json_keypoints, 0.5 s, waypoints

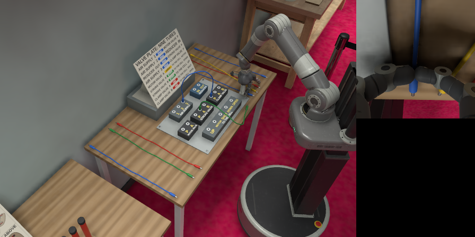R 315 -428 848, -19 7 -98, -49 -87 3, 0, tips 0 -13 158, 30 123 159, 0 8 161, -30 122 159. Base. Camera 674 1179 2344, 4 -67 -74, -100 -6 0
{"arm": {"points": [338.2, -436.5, 965.1, 320.4, -419.1, 847.3, 310.6, -436.5, 847.9], "thumb": [0.0, -13.0, 157.7], "index": [30.3, 122.5, 159.0], "middle": [0.0, 7.8, 160.7], "ring": [-30.3, 122.3, 159.0]}, "base": [0.0, 0.0, 0.000]}

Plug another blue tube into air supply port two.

{"arm": {"points": [337.6, -435.9, 961.3, 318.9, -419.1, 843.5, 309.1, -436.5, 844.3], "thumb": [0.0, 4.8, 145.8], "index": [30.3, 109.1, 169.2], "middle": [0.0, -21.1, 138.8], "ring": [-30.3, 107.2, 169.5]}, "base": [-0.3, 0.0, 0.000]}
